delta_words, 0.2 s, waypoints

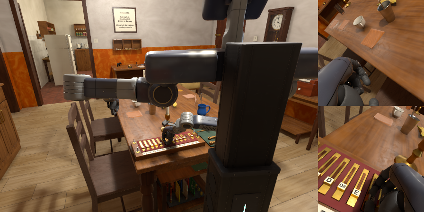R 26 581 897, -26 96 -4, -34 -5 94, 2, tips 18 34 106, 19 56 108, 7 45 63, -10 43 56, -22 41 51. L -273 442 1017, 0 100 0, -8 0 -100, 14, tips 18 -26 107, 17 -67 108, 7 -44 74, -10 -40 66, -21 -39 59. Base. Camera 1375, -1 36 93, 100 1 0

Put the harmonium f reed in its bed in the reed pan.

R right 2 down 4 tipaway 6 tipright 14 close 2t499504497i502489493m500499500r500500500l500500500 L down 1 close 1t500500500i501500500m500500499r500500500l500500500 B500500500
